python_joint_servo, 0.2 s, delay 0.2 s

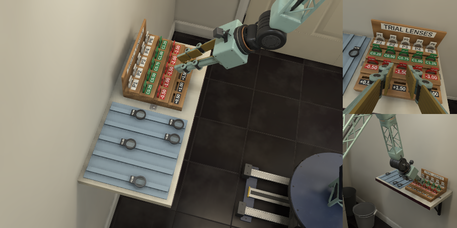R joints 4 39 127 -7 -30 2, 872 -39 101, 71 1 -71, 2 -100 1, 34. Torso joints 170. Base. Camera 784 750 1146, 7 -48 -87, -97 -24 6
arm.servo_j([0.071, 0.676, 2.209, -0.120, -0.530, 0.030])
arm.gripper.move(0.034)
torso.move(0.170)
base.move(0.000, 0.000, 0.000)

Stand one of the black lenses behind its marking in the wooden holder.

arm.servo_j([-0.037, 0.651, 2.018, -0.083, -0.004, 0.092])
